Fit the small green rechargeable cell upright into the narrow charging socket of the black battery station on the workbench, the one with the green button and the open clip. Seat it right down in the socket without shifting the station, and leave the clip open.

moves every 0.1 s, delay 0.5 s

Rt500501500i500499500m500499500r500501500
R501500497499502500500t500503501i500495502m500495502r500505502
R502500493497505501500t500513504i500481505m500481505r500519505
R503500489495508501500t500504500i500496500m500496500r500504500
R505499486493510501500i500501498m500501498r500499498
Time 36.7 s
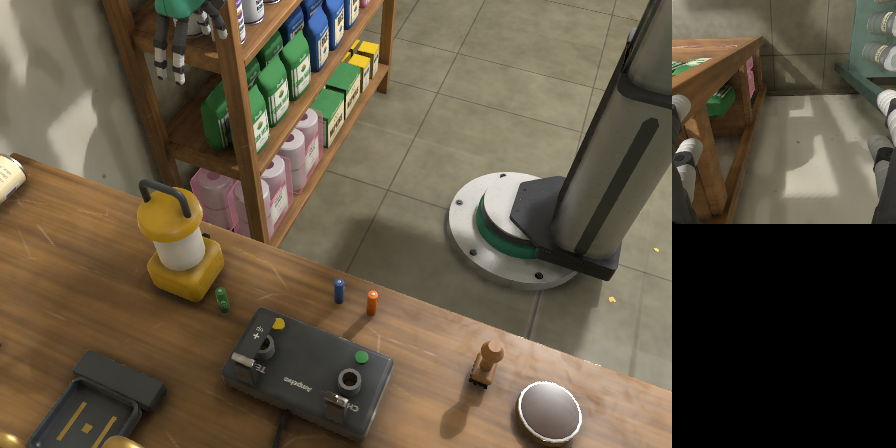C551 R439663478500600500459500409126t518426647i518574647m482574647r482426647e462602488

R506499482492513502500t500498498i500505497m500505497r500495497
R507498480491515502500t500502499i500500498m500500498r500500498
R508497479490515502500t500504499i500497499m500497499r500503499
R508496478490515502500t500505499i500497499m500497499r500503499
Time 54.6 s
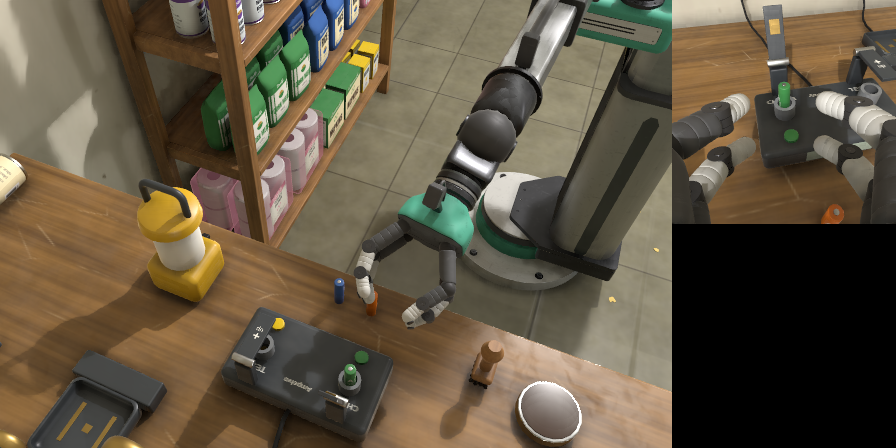C551 R521656344448538424417500556046t518469646i518531647m482531646r482469647e563633411

hold
hold
hold
hold
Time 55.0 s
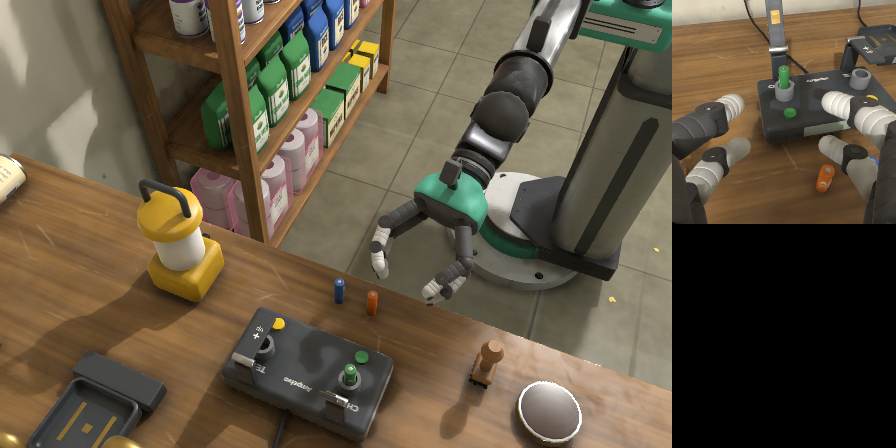C551 R525656351448538424417500556054t518465646i518535647m482535646r482465647e569632419

hold
hold
hold
hold
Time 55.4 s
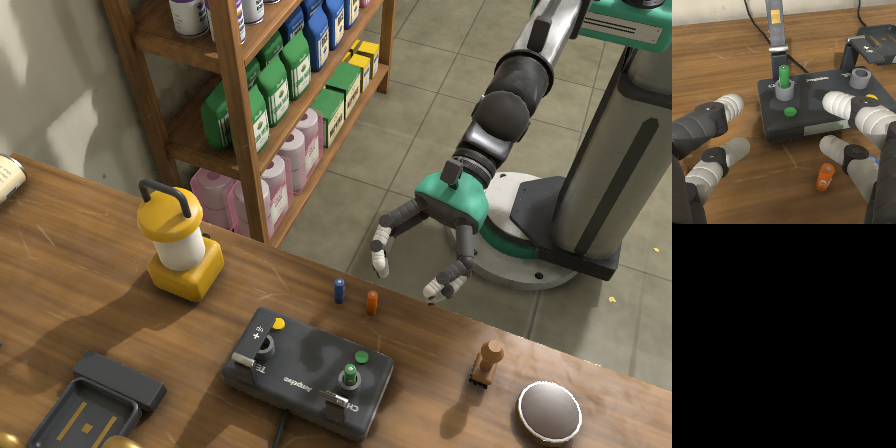C551 R525655351448538424417500556055t518464646i518535647m482535646r482465647e569632420

hold
hold
hold
hold
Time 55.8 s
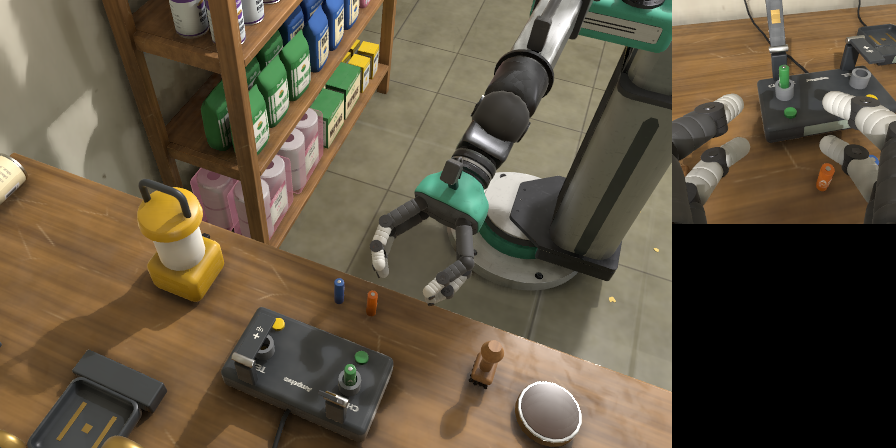C551 R525656351448538424417500556055t518464646i518535647m482535646r482465647e569632420

done
